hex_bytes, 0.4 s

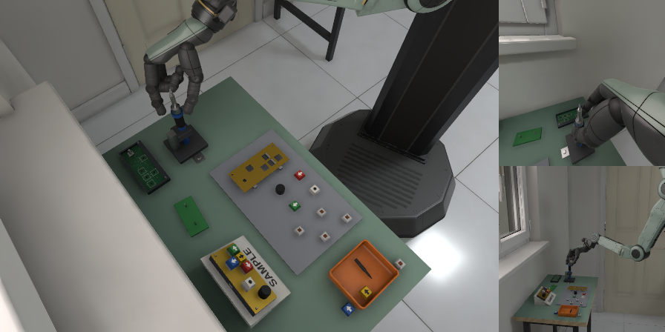R -152 556 436, -2 83 -56, -100 -1 2, 16, tips 20 33 148, 19 84 153, 8 53 89, -13 48 80. Camera 1492, -1 88 48, 100 2 0

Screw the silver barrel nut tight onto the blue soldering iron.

8088077FB8F6803685DD2800800800800800800800800800800800800
